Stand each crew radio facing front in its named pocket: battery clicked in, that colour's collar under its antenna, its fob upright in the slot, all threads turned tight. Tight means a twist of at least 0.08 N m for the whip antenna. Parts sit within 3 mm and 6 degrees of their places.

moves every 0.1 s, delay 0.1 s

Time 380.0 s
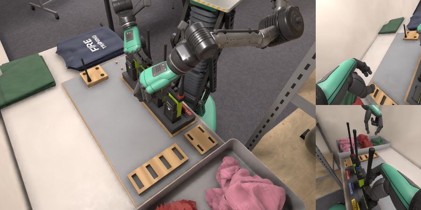C552 R488641411550587498487505401008t511536623i525559626m505561626r490542557l478541551e441588517 L494621346500600501600500510030t515476624i524431626m507431625r490460566l478461559e588591388

Rt512520493i497487495r500501499l500501499
Rt509515495i497490496m500489495l500501500
Rt503505499i499497499m500496499l500500501
Rt500499500i500501500m500501500r500499501l500499501
R500500500500500501500t500499500i500501500
Rt500498500i500501500m500502500
R500500500500500500500t500498500i500502500m500503500
R499499500t501494500i500506499m500506500r500500501l501500501
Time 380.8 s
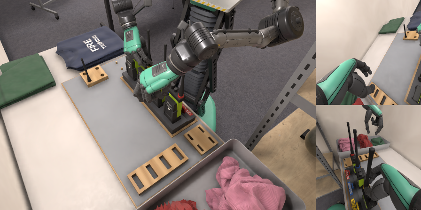C552 R488641411549587498487505401014t510533623i525562626m505563626r490541557l478541552e441588517 L494621345500600501600500510030t515476624i524431626m507431625r490460566l478461559e588591388

R495494500t503491500i499509499m500507499r500500503l500500503
R488489501t503497501i499502500m501500500r500499503
R480488503499503501500t503496501i499502500m501502500r500499506l500499502
R471491506498506502500m501501500l500500502
R457497510498508502500r500500504l501498503
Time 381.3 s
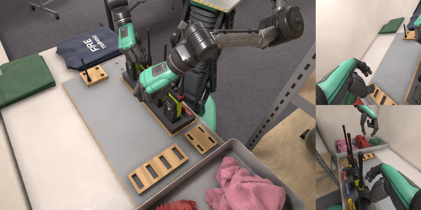C552 R479637412548588495483503402028t514526624i524568625m506568626r490540563l478540555e439585520 L494621345500600501600500510030t515476624i524431626m507431625r490460566l478461559e588591388

R444502514498508502500t501499500l501498503
R435506516499506502500r500500502l501499503
R432507516499505502500
R431506515499504502500
R431505515499504502500
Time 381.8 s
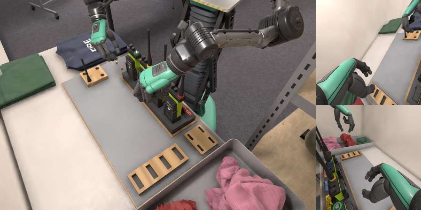C552 R447639418544589487472500404029t515525624i524569625m506569626r490540566l479539559e438580530 L494621346500600501600500510030t515476624i524431626m507431625r490460566l478461559e588591388

R432506516499504502500e499496503
R433509518499504502500
R437516522499505502500
R443526525499505502500
R453539525499505502500
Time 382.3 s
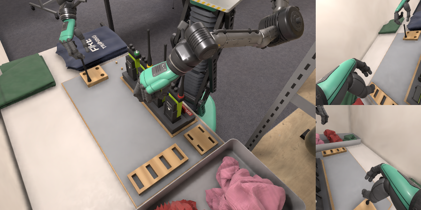C552 R413646428540590482465497406029t515525624i524569625m506569626r490540566l479539559e439581530 L494621345500600501600500510030t515476624i524431626m507431625r490460566l478461559e588591388

R466549523499505503500
R485557514500505503500
R502558503500504502500e512525483
R515550493
R519538489500501502500
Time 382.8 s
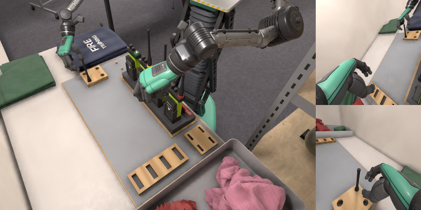C552 R406673433537590478458495409029t515525624i524569625m506569626r490540566l479539559e444594523 L494621346500600501600500510030t515476624i524431626m507431625r490460566l478461559e588591388

R517524490
R511514493
R505505497
R502502499
hold
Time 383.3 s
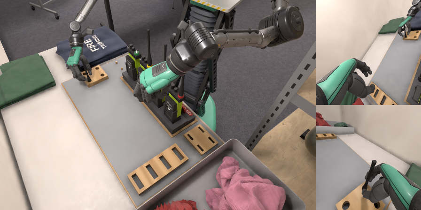C552 R411681430536591478458495409029t515525624i524569625m506569626r490540566l479539559e447598520 L494621346500600501600500510030t515476624i524431626m507431625r490460566l478461559e588591388

hold
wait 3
R501503500500501499500t500505500i500496500m500494500
R502507500
R502509500i500496500m500494500
R501508500t500504500i500496500m500494500
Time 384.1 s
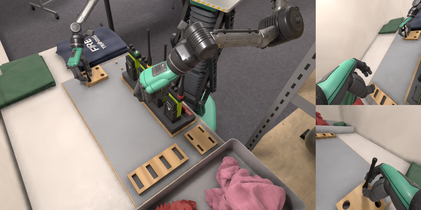C552 R412683430536591478457495410020t515529624i524565625m506563626r490540566l479539559e448599519 L494621346500600501600500510030t515476624i524431626m507431625r490460566l478461559e588591388

R500505500499500500500t500504500i500496500m500494500
R500502500t500504500i500496500m500494499
Rt500504500i500496500m500494499
Rt500499500i500496500m500499499
Ri500495500
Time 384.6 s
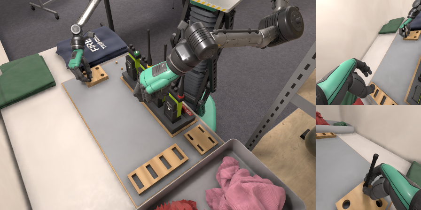C552 R412684430537590477457494410011t516532625i524559625m507558626r490540566l479539559e449600517 L494621346500600501600500510030t515476624i524431626m507431625r490460566l478461559e588591388

Ri500495500
Rt500506498i500499499m500497499
R501499500t501514496i499497498m499494498r500501498l500500498
R501493501t501519494i498494497m499492497r500500497
R500485500t501515496r500500497l501500497
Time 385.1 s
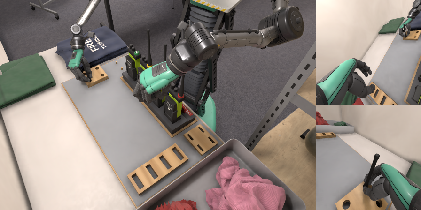C552 R412684430536590477457494410009t515534624i524558625m506558626r490540564l479539558e448600518 L494621345500600501600500510030t515476624i524431626m507431625r490460566l478461559e588591388

R501477500500497500500t502511497i499495498m500492497r500500497
R503471499500493500500r500500497l501501498
R511466496500484500500t502513496i499494498m500491496r500500497l500500498
R520463493501475501500t501515495i499493497r500500497l500500498e489484498
R531458491501467501500t501516495i498492497m499490495r500500497l500500498e488483492
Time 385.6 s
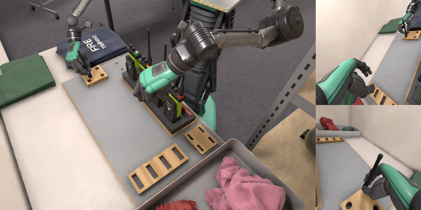C552 R416669428539591486477494403009t516534624i524558625m507558626r491540560l479539554e444593522 L494621346500600501600500510030t515476624i524431626m507431625r490460566l478461559e588591388

R539455492500462501500l500501498e490484489
R546454493500459501500r499501498l500501498e492486486
R551455496500458501500t502516495e494488484
R556460498499458501500e495490483
R558463499499459501500r500501499l500501499
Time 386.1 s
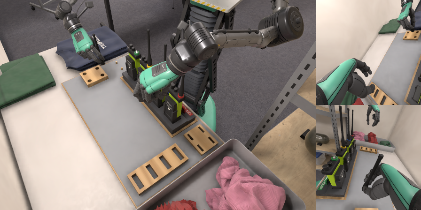C552 R440647427536592513546495411008t515534624i523557625m506557626r490541557l479540552e440586516 L494621345500600501600500510030t515476624i524431626m507431625r490460566l478461559e588591388

R559468500499460500500
R558471501499461500500
R553478502499464500500r500502499
R545482501499468500500
R535488501499473500500
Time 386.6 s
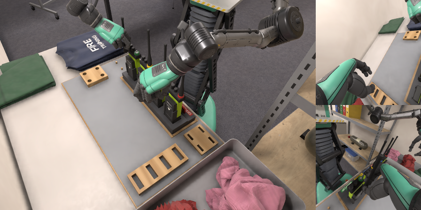C552 R467634429520593530590495457008t515534624i523558625m506557626r490543556l478541551e441585504 L494621345500600501600500510030t515476624i524431626m507431625r490460566l478461559e588591388

R525493501500477500500m500489494
R515498501500484500500t501510497i499495498m500491495
R508500500500490500500
R502500500500495499500
Ri500496499
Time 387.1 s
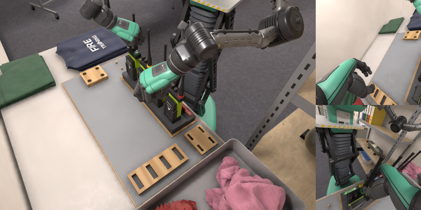C552 R474632430511594533598495483009t515533624i523557625m507557625r490543556l478541551e443585497 L494621345500600501600500510030t515476624i524431626m507431625r490460566l478461559e588591388

R500499500500500500500
hold
hold
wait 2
R501503501500500499500e499498501
R501505501500501497500
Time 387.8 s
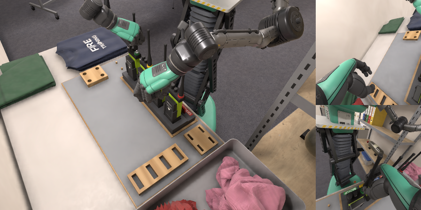C552 R474633430511594533598494483009t516533624i524557625m507557625r490543556l478541551e443585497 L494621345500600501600500510030t515476624i524431626m507431625r490460566l478461559e588591388

R500506500500501497500
R500507500499500498500
R501507500
R501506500500502500500
R500503501500513500500
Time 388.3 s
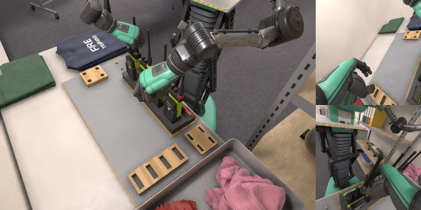C552 R474636430515593533598491481009t516533624i524557625m507557625r490543556l478541551e443586497 L494621345500600501600500510030t515476624i524431626m507431625r490460566l478461559e588591388

R498501502500525500500t501513496
R497502503500536500500t501514496i499495499m499490495
R497502503500542500500t501516495i498494498m499489494
R498502504500545500500t501517495e494493558
R498502505500546500500e496487557
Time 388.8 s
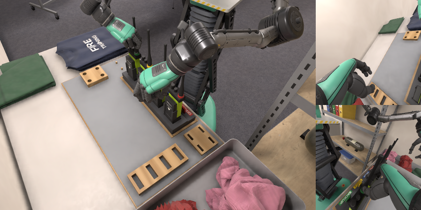C552 R474636430531593519569491428009t516533624i523557625m507557625r490543556l478541551e439586519 L494621346500600501600500510030t515476624i524431626m507431625r490460566l478461559e588591388

R499503505500546500500e498483553
R499503504500545500500
R500503504500542499500
R502502504500538499500e507495530
R503502504500537499500e513510525
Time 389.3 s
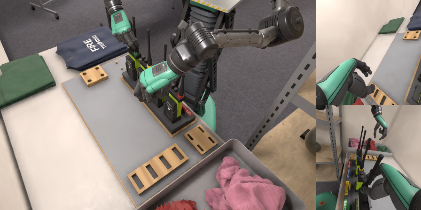C552 R473636431535593492501491400009t515534624i523557625m507558625r490543556l478541551e440579540 L494620346500600501600500510030t515476624i524431626m507431625r490460566l478461559e588591388

R503502503500537500500e518522521
R503503503500538500500
R503503503500541500500
R503503502500545500500t503515495m498487494
R503502501500547500500
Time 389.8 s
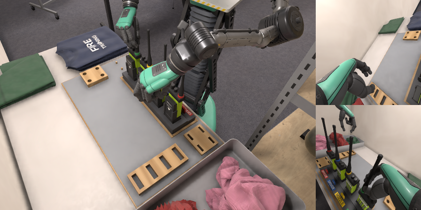C552 R474636432522593471437491423009t515534624i523557625m507558625r490543556l478541551e449593545 L494620346500600501600500510030t515476624i524431626m507431625r490460566l478461559e588591388

R503502501500545500500
R503502501500540500500
R503502501501533500500
R502502500501519500500
R502502500501507500500 L500499500
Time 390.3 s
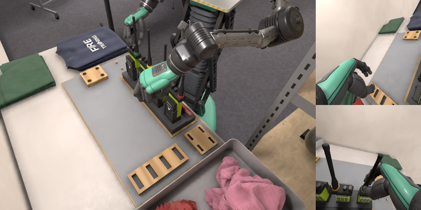C552 R474636432501593463404491474008t516534624i523557625m506557625r490543556l478541551e466613534 L494621345500600501600500510030t515476624i524431626m507431625r490460566l478461559e588591388

hold
hold
R500500500500500500500
hold
hold
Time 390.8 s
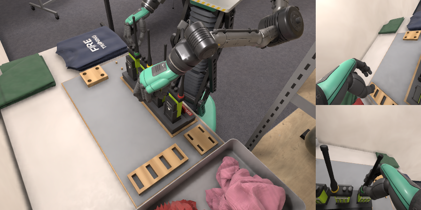C552 R474636432501593463404491475008t516534624i523557625m506557625r490543556l478541551e466614533 L494620346500600501600500510030t515476624i524431626m507431625r490460566l478461559e588591388

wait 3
R500500500
hold
hold
Rt501511497i500495498m500491495
Rt500503500i500499500m500497499
Rt500499500i500501500m500501500
Rt500499500i499501500m500502500
Rt500498500i499502500m500502500
Rt500497500i500502500m500503500
Rt500494500i500507500m500508500r500499502l500499501
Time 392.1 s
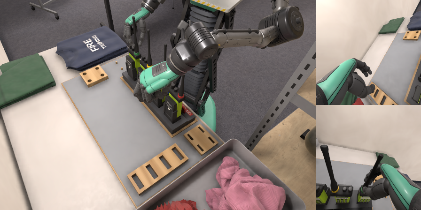C552 R474636432501593463404491475014t515531625i523560626m506560625r490543556l478541551e466614533 L494620345500600501600500510030t515476624i524431626m507431625r490460566l478461559e588591388

Ri500507500m500508500r500498504l500499503
Ri500505500r500497505
Rr500499506l501499506
Rl500500504
Rr500500504l500500503
